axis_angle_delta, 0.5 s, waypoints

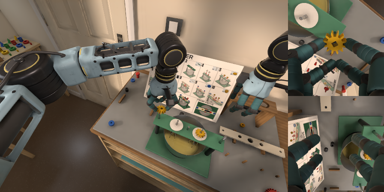R 414 -333 1121, 0 0 -100, -91 41 0, 46, tips 18 -31 131, 19 31 131, -19 31 131, -19 -31 131. L 429 -61 1101, -1 1 -100, -11 99 1, 26, tips 19 19 130, 19 -23 131, -19 -6 127, -19 7 127. Base. Head 0 50. Camera 131 -2 1505, 64 0 -77, 0 -100 0

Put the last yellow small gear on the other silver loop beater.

right position: 0.0 0.0 0.0; gripper: 4.6; thumb: 0.0 0.0 0.0; index: 0.0 0.0 0.0; middle: 0.0 0.0 0.0; ring: 0.0 0.0 0.0
left position: 0.0 -6.9 -1.7; rotation: -0.17 -0.18 -0.97 2.0; gripper: 1.1; thumb: 0.0 -0.9 -0.3; index: 0.0 1.7 -0.5; middle: 0.0 0.3 -0.1; ring: 0.0 -0.3 -0.1
base: 0.0 0.0 0.0
